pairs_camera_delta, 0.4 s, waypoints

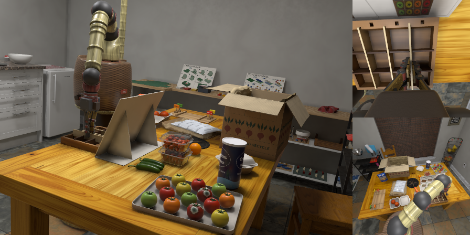R -426 77 1547, -11 97 23, -41 16 -90, 4. Base. Camera 1302, 11 -97 -22

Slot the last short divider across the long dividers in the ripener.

position x=-1 y=+3 z=+1 rotation rx=-0.1 ry=+0.0 rz=+0.0 grip=-4 | base forward=+0 left=+0 turn_left=+0.0
